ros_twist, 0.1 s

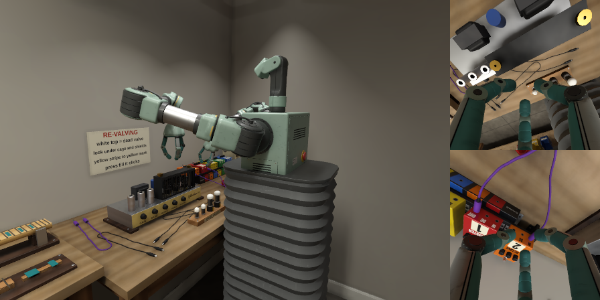R 553 -234 156, 36 1 -93, -3 100 0, 32, tips 0 -24 147, 21 12 146, -21 12 147. L 454 123 265, 0 0 -100, 4 -100 0, 31, tips 0 24 147, 20 -12 146, -20 -12 146. Base. Camera -317 886 482, 54 -82 -17, -84 -55 1

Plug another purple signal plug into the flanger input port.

right_twist: {linear: {x: -0.053, y: -0.220, z: 0.025}, angular: {x: -0.03, y: 0.24, z: 0.12}}
right_gripper: {position: 0.033}
right_thumb: {thumb_x: 0.000, thumb_y: 0.000, thumb_z: 0.000}
right_index: {index_x: 0.000, index_y: 0.000, index_z: 0.000}
right_middle: {middle_x: 0.000, middle_y: 0.000, middle_z: 0.000}
left_twist: {linear: {x: -0.003, y: -0.004, z: 0.001}, angular: {x: 0.00, y: 0.00, z: 0.00}}
left_gripper: {position: 0.032}
left_thumb: {thumb_x: 0.000, thumb_y: 0.000, thumb_z: 0.000}
left_index: {index_x: 0.000, index_y: 0.000, index_z: 0.000}
left_middle: {middle_x: 0.000, middle_y: 0.000, middle_z: 0.000}
cmd_vel: {linear: {x: 0.000, y: 0.000}, angular: {z: 0.00}}
